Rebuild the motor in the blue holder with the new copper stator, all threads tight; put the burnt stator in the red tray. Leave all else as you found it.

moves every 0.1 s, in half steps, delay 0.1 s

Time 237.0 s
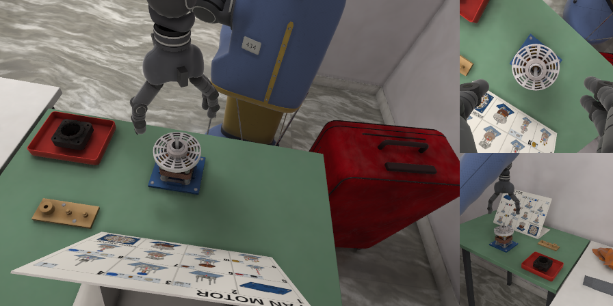C553 R483612359500600500588500547138t500419676i515579678m485579678e416506447

done
